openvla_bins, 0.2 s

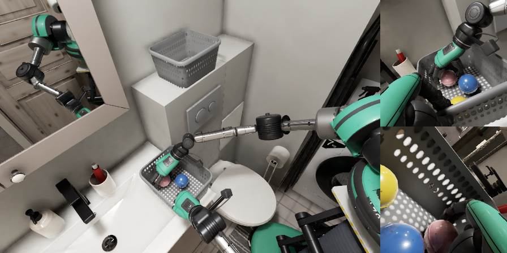R -121 239 911, -24 67 70, -72 36 -60, 72, tips 15 3 125, 24 90 126, 6 90 125, -10 40 66, -21 39 60. L -2 279 751, 7 41 91, 76 56 -31, 0, tips 15 -36 125, 25 -51 126, 6 -52 125, -10 -42 56, -22 -42 51. Camera 1678, -5 -69 -72

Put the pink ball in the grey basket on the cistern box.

127 127 128 128 128 128 191 128 128 128 128 128 128 128 128 128 128 128 128 128 128 128 128 128 128 128 128 128 0 128 128 128 128 128 128 128 128 128 128 128 128 128 128 128
